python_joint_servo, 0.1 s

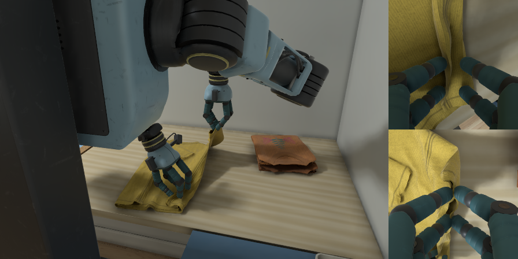R joints 59 36 -65 93 -115 97 -38, 497 -160 135, 0 0 -100, -4 -100 0, 0, tips 18 -7 132, 19 8 132, -19 4 131, -19 -7 133. L joints 42 18 -91 111 -140 67 -16, 261 -105 31, 1 -41 -91, -33 -86 38, 13, tips 19 15 131, 19 -14 131, -19 -17 131, -19 15 131. Torso joints 756. Base. Camera -339 -333 465, 89 27 -38, 28 -96 -2
right.servo_j([1.030, 0.621, -1.127, 1.617, -2.002, 1.687, -0.660])
right.gripper.move(0.000)
right.move_thumb(0.018, -0.007, 0.132)
right.move_index(0.019, 0.008, 0.132)
right.move_middle(-0.019, 0.004, 0.131)
right.move_ring(-0.019, -0.007, 0.133)
left.servo_j([0.738, 0.306, -1.588, 1.930, -2.447, 1.176, -0.277])
left.gripper.move(0.013)
left.move_thumb(0.019, 0.015, 0.131)
left.move_index(0.019, -0.014, 0.131)
left.move_middle(-0.019, -0.017, 0.131)
left.move_ring(-0.019, 0.015, 0.131)
torso.move(0.756)
base.move(0.000, 0.000, 0.000)

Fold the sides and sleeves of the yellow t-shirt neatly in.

right.move_thumb(0.019, 0.024, 0.109)
right.move_index(0.019, -0.037, 0.094)
right.move_middle(-0.019, -0.037, 0.095)
right.move_ring(-0.019, 0.038, 0.094)
left.servo_j([0.738, 0.320, -1.588, 1.935, -2.444, 1.170, -0.283])
left.gripper.move(0.004)
left.move_thumb(0.019, 0.010, 0.131)
left.move_index(0.019, -0.009, 0.131)
left.move_middle(-0.019, -0.013, 0.131)
left.move_ring(-0.019, 0.010, 0.131)
